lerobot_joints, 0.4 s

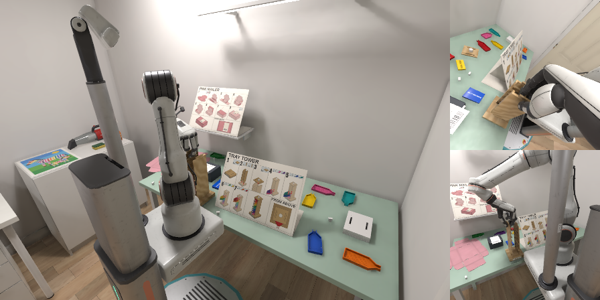R joints -59 2 112 -64 123 107, 319 243 1082, 2 -3 -100, 5 -100 3, 0, tips 21 56 176, 34 77 178, 8 77 177, -15 61 80, -31 60 72. Torso joints 527. Base. Camera -298 -582 1561, 66 62 -42, 66 -75 -5
{"j1.pos": -59.2, "j2.pos": 2.3, "j3.pos": 111.6, "j4.pos": -63.6, "j5.pos": 122.6, "j6.pos": 107.1, "grip.pos": 0, "thumb_x.pos": 21.1, "thumb_y.pos": 56.1, "thumb_z.pos": 176.1, "index_x.pos": 34.3, "index_y.pos": 76.6, "index_z.pos": 177.9, "middle_x.pos": 8.4, "middle_y.pos": 77.1, "middle_z.pos": 177.2, "ring_x.pos": -14.6, "ring_y.pos": 60.6, "ring_z.pos": 79.9, "little_x.pos": -31.1, "little_y.pos": 59.5, "little_z.pos": 72.3, "t1.pos": 527.4, "forward.pos": 0.0, "left.pos": 0.0, "turn_left.pos": 0.0}

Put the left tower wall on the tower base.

{"j1.pos": -58.9, "j2.pos": 3.7, "j3.pos": 112.5, "j4.pos": -61.8, "j5.pos": 120.2, "j6.pos": 109.1, "grip.pos": 0, "thumb_x.pos": 26.3, "thumb_y.pos": 98.3, "thumb_z.pos": 156.0, "index_x.pos": 29.0, "index_y.pos": 55.8, "index_z.pos": 167.9, "middle_x.pos": 6.9, "middle_y.pos": 58.5, "middle_z.pos": 166.8, "ring_x.pos": -14.7, "ring_y.pos": 61.7, "ring_z.pos": 79.6, "little_x.pos": -30.3, "little_y.pos": 59.4, "little_z.pos": 72.3, "t1.pos": 526.8, "forward.pos": 0.0, "left.pos": -0.1, "turn_left.pos": 0.0}
